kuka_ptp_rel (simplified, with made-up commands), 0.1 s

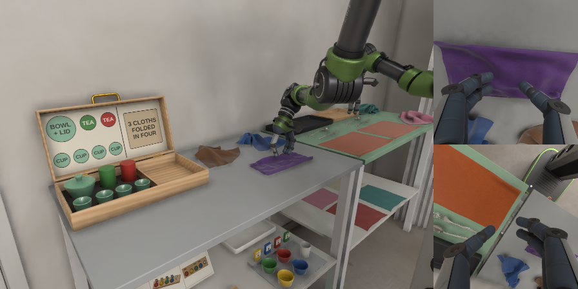R joints 11 -16 127 -27 -81 -140, 381 -332 1042, 0 0 -100, -59 81 0, 34, tips 0 -26 146, 12 25 146, -12 25 147. L joints -36 16 67 -32 -104 -58, 473 5 898, 1 -3 -100, 4 100 -3, 42, tips 0 30 146, 12 -29 147, -12 -29 147. Torso joints 807. Base. Camera -204 841 1290, 76 -57 -32, -60 -80 -1

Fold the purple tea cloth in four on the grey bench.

L: PTP_REL {A1 0.01, A2 0.28, A3 -1.13, A4 0.11, A5 0.72, A6 0.46}
L: GRIP(41.7)
